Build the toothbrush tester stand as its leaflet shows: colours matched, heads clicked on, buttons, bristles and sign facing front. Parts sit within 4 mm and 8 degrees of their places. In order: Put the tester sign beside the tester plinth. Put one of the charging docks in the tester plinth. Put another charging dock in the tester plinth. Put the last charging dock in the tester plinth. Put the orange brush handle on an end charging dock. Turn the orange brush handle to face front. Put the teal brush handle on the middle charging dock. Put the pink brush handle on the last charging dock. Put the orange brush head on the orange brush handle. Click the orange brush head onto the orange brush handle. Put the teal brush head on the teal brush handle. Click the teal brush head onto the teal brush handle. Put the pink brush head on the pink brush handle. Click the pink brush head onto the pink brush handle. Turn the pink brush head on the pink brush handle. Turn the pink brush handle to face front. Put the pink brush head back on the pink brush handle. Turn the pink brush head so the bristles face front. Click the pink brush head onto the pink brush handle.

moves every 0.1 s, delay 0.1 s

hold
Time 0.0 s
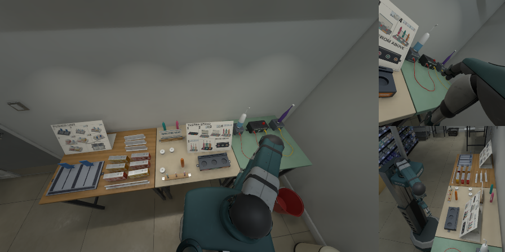C551 R582723315526588539556453568096t515488623i524605624m506606625e594627323 E504551

hold
Ri501500500
Ri502500500m501500500
Rm502500500
Rm502500500
hold
Ri501500500
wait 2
B500500502
B500500508
B500500516
B500500524
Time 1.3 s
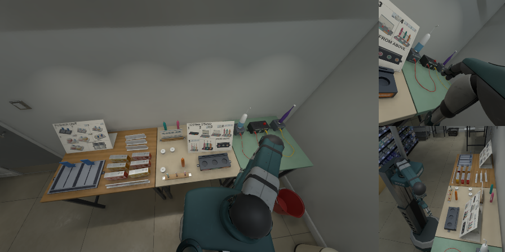C551 R582723315526588539556453568096t515488623i524605624m506606625e594627322 E504551

B500500531
B500500538
B500500545
R499500500 B500500551
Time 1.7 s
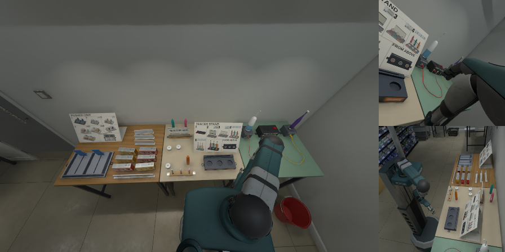C551 R582723315526588539556453568096t515488623i524605624m506606625e595627322 E504551

B500500557
B500500563
B500500568
B500500571
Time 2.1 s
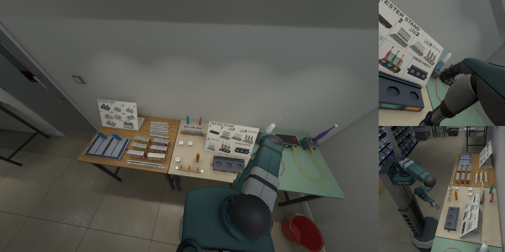C551 R582723315526588539556453568096t515488623i524605624m506606625e596627321 E504551

B500500574
B500500578
B500500580
B500500582
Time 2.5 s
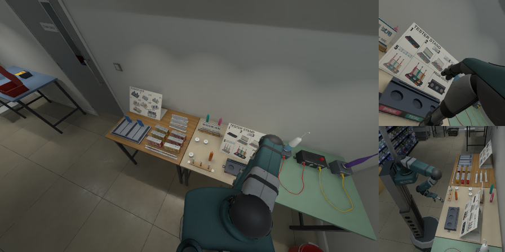C551 R582723315526588539556453568096t515488623i524605624m506606625e596627321 E504551

B500500583
B500500582
B500500581
B500500579
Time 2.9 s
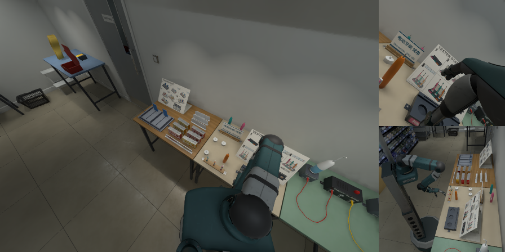C551 R582723315526588539556453568096t515488623i524605624m506606625e596627321 E504551

B500500577
B500500575
B500500571
B500500566
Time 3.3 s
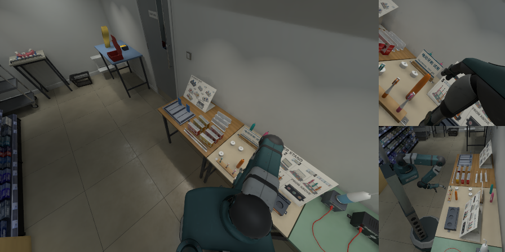C551 R582723315526588539556453568096t515488623i524605624m506606625e596627321 E504551

B500500561
B500500556
B500500550
B500500543
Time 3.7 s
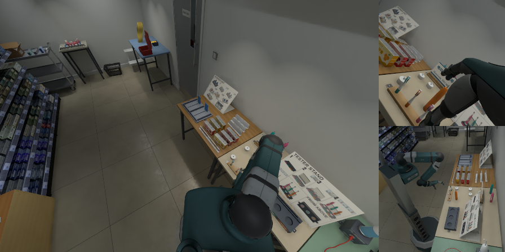C551 R582723315526588539556453568096t515488623i524605624m506606625e595627322 E504551

B500500536
B500500529
B500500522
B500500514
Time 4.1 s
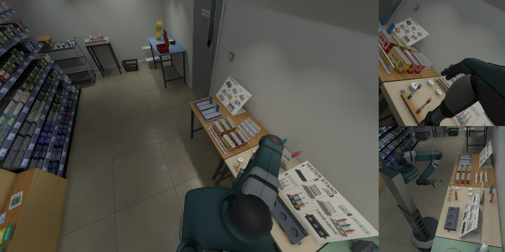C551 R582723315526588539556453568096t515488623i524605624m506606625e594627322 E504551

R501500500
B507500501
B522500499
B536500499
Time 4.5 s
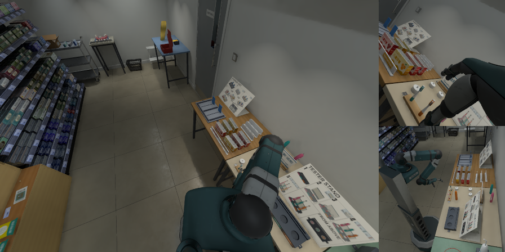C551 R582723316526588539556453568096t515488623i524605624m506606625e594627323 E504551

B545500499
B546500499
B538500500
B524500500
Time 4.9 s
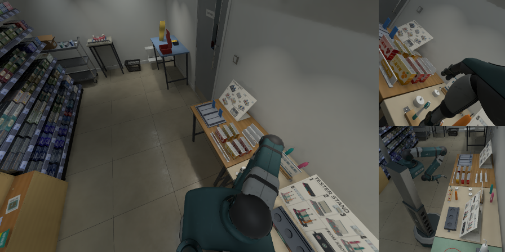C551 R582723314526588539556454568096t515488623i524605624m506606625e593627319 E504551

hold
hold
hold
hold
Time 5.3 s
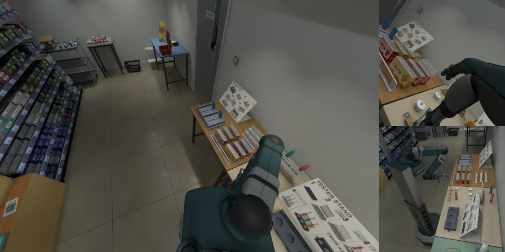C551 R582723315526588539556453568096t515488623i524605624m506606625e594627323 E504551

hold
E495500
E478502
E449505
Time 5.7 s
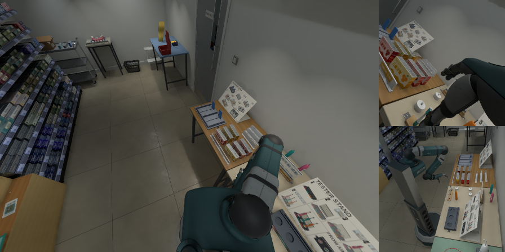C551 R581723316526588539555453569096t515488623i524605624m506606625e592627324 E503551

E415508
E386510
E365512
E355512
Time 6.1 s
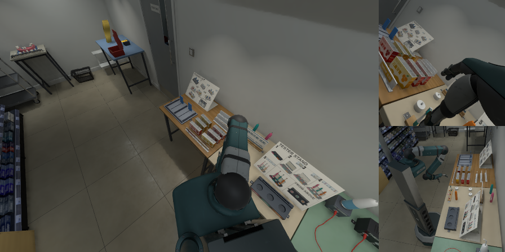C553 R544722341509588546526453584096t515488623i524605624m506606625e551626352 E482553

E356512
E370511
E395509
E428507
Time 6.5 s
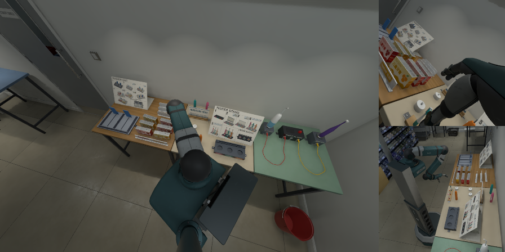C556 R471721348481588543473453584096t515488623i524605624m506606625e471625362 E447556

hold
hold
hold
hold
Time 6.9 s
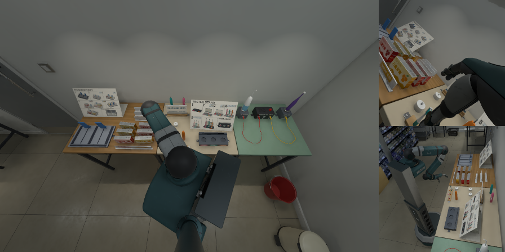C557 R450721342474588539458453578096t515488623i524605624m506606625e447625355 E436557

hold
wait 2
R501499512499503499500t500510501i500486501m500489500
R502498526497506499500t500511501i500485501m500488500
R504497538496509499500t500513501i500487500m500488500
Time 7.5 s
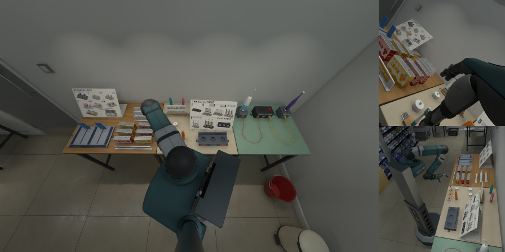C557 R450721346475589538460455580091t515493624i524597626m506601625e448623356 E436557

R505496547495510498500t500512500i500489500m500488500
R506496552494510498500t500512500i500488500m500488500
R506496553494509498500t500512500i500488500m500488500
R507495553494508498500t500512500i500488500m500488500
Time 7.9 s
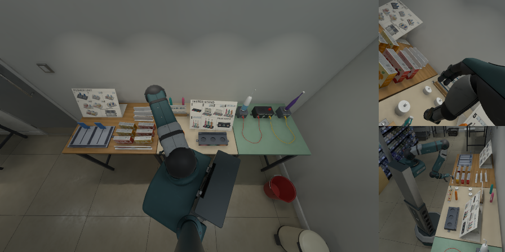C557 R452720366482592534471462588061t515508624i524582626m506586625e457605361 E436557

R507495554494508499500t500511500i500495500m500488500
R507496554493507499500t500510500i500495500m500493500
R508496554493506499500t500502500i500496500m500495500
R508495554494506499500t500503500m500497500
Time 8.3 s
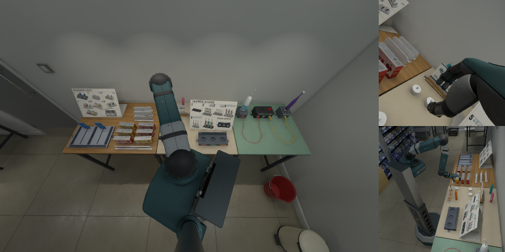C557 R455718389487596526481472594038t515520625i524573625m506573625e466590362 E436557

R508495554494505499500i500498500
R507496554494505499500t501512498i499495499m500494498
R507496553494505499500t500504499i500498499m500498499
R508496553494504499500t499500500i500501500m501500500
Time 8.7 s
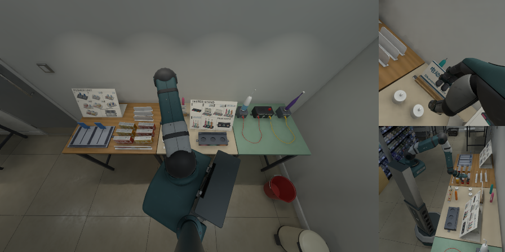C557 R458717413490598518488481597028t516526624i523568625m506569625e473584362 E436557

R508496553494504500500t499496501m500502501
R507496554494504500500
R508497553494504500500
R507498552495503500500
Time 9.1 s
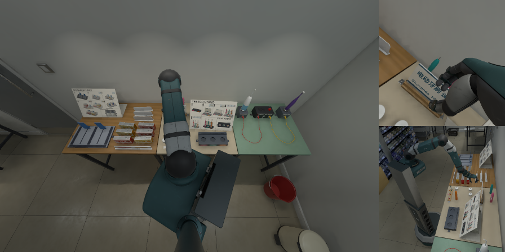C557 R461715437491599509494491599032t515524624i524570625m506570625e477587363 E436557

R507502551495503500500
R507508544495503500500
R505514534497502500500
R503518520499501500500
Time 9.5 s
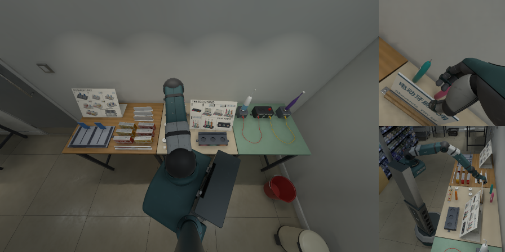C557 R464717457492600501499499600032t515523624i524571625m506570625e479600366 E436557

R502518509
R501511502
R501504500
R500501500500500500500
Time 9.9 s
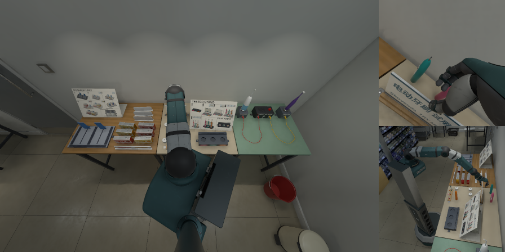C557 R464723461492600500499500600032t515523624i524571625m506570625e480611367 E436557

R500500500
hold
R500501499
R501508497
R501517496501501501500
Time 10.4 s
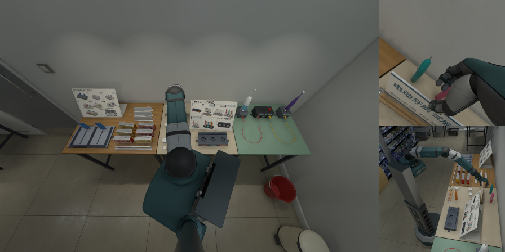C557 R464723461492600500500500600032t515523624i524571625m506570625e480612367 E436557

R501522497
R500524498
R500521500
R500516500
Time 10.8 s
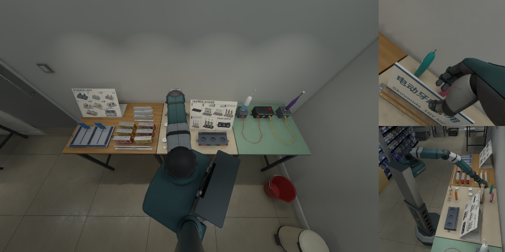C557 R465732459491600500500500600032t515523624i524571625m506570625e480619367 E436557

R500509500
hold
hold
hold
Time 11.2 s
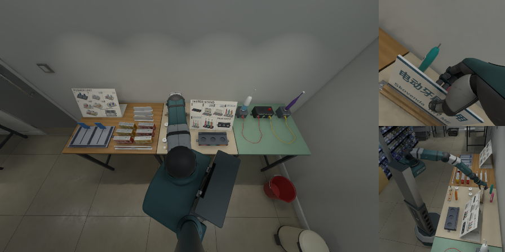C557 R464737460491600501500499600032t515523624i524571625m506570625e480625366 E436557

Rt500506500i500495500m500495500
hold
Rt500506500i500495500
Rt500505500i500495500m500495500
Rt500504500i500495500m500495500
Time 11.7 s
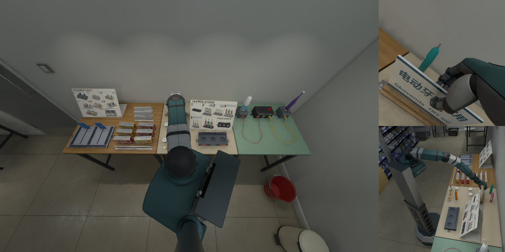C557 R464737460491600501500499600021t515529624i524565625m506565625e480625366 E436557

Rt500504500i500495500m500495500
Rt500505500i500495500m500495500
Rt500505500i500495500m500495500
Rt500505500i500495500m500495500
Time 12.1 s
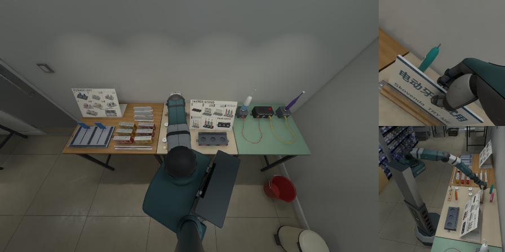C557 R464737460491600501500499600010t515535625i524559626m506559625e480625366 E436557

Rt500505500i500494500m500495500
Rt500505500i500494500m500495500
Rt500501500i500497500m500499500
Rt501506498i499498499m500499499
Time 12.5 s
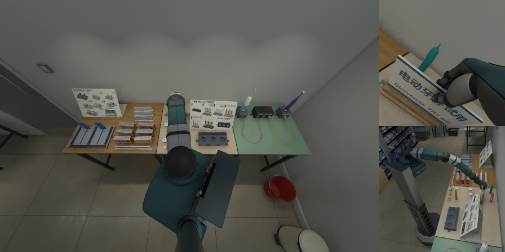C557 R464737460491600501500499600002t515537625i524554626m506554626e480625366 E436557

Rt501510496i499497498m500497498
Rt501512495i499496497m500496497
Rm500495497
Rt501511496i498494498m500494497
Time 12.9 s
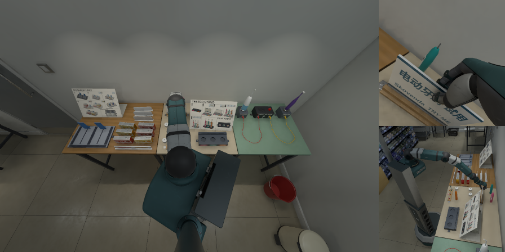C557 R464737459491600501500499600001t515539624i524555625m506555625e480625366 E436557

Rt501511497
hold
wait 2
R500488499
R500475499
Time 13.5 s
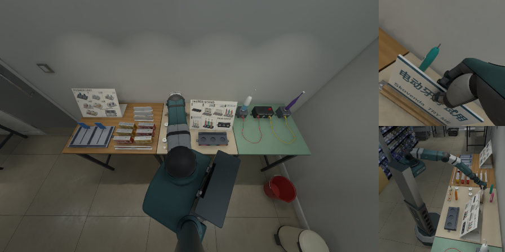C557 R464737460491600501500499600000t515539625i523555626m507554625e480625366 E436557

R499466498
R498463494
R495460491499500501500
R493458487
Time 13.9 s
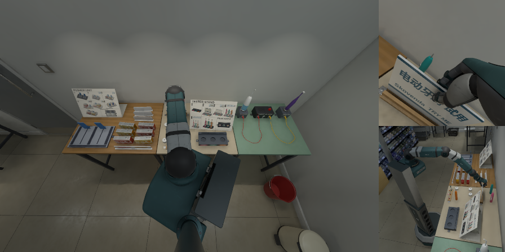C557 R464724458491600501500499600000t515539625i523555626m507554625e480609367 E436557

R491455483500500501500
R490452480500500502500
R489454479
R489458481500499501500
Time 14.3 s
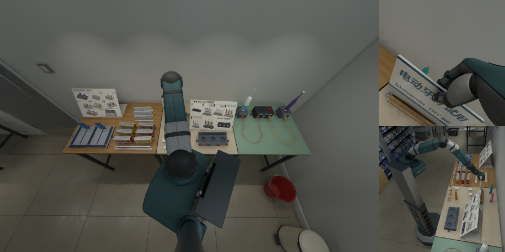C557 R461704451488599502501498600000t515539625i523555626m507554625e478587364 E436557

R492468485500500501500
R494478489499500501500
R496489495
R498496499
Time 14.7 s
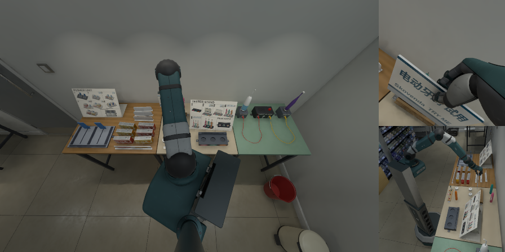C557 R457690445487599502501498600000t515539625i523555626m507554625e477572358 E436557

hold
hold
hold
B495500500
